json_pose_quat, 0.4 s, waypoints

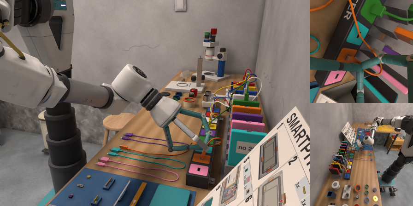R 626 -211 57, 77 -2 -63, 63 -7 77, 0, tips 0 -5 163, 6 1 168, -7 1 168. Base. Camera 611 -766 409, -23 90 -36, 97 25 -1
{"arm": {"position": [0.626, -0.211, 0.057], "rotation": [0.299, 0.664, 0.614, 0.305], "gripper": 0.000, "thumb": [0.000, -0.005, 0.163], "index": [0.006, 0.001, 0.168], "middle": [-0.007, 0.001, 0.168]}, "base": [0.000, 0.000, 0.000]}

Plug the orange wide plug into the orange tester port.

{"arm": {"position": [0.616, -0.211, 0.056], "rotation": [0.298, 0.668, 0.613, 0.300], "thumb": [0.000, -0.003, 0.162], "index": [-0.008, -0.005, 0.159], "middle": [0.007, -0.004, 0.160]}}
